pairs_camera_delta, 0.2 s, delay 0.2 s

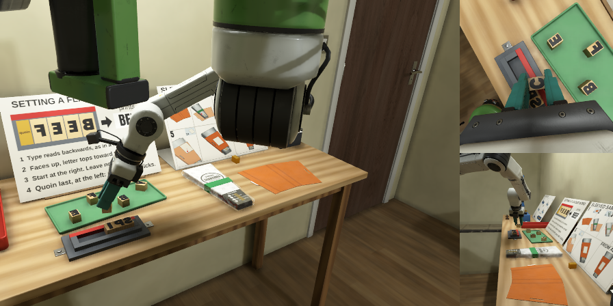R -304 113 833, -51 83 23, -25 -40 88, 29. Base. Camera 539, 6 -92 -39

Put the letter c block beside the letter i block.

position x=-12 y=+42 z=-30 rotation rx=+0.7 ry=-18.2 rz=-8.1 grip=-9
